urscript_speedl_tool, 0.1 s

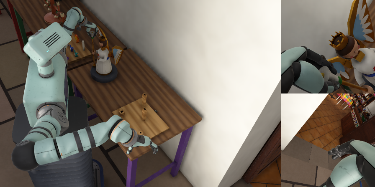R 64 943 586, 0 100 0, 99 0 15, 81, tips 13 -10 103, 18 89 104, 3 90 105. L -246 1130 1578, 0 100 8, -92 3 -39, 11, tips 12 -26 104, 20 -48 105, 5 -51 105. Base. Camera 1433, 5 73 69, 100 -6 0

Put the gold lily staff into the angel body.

speedl(in_tool([0.000, 0.000, 0.000, 0.00, 0.00, 0.00]), a=5) # right
rq_move(0) # right
set_thumb([0.000, 0.000, 0.000]) # right
set_index([0.000, 0.000, 0.000]) # right
set_middle([0.000, 0.000, 0.000]) # right
speedl(in_tool([0.002, 0.000, 0.038, 0.00, 0.00, 0.00]), a=5) # left
rq_move(255) # left
set_thumb([0.000, 0.000, 0.000]) # left
set_index([0.000, 0.000, 0.000]) # left
set_middle([0.000, 0.000, 0.000]) # left
set_base([0.000, 0.000, 0.00])
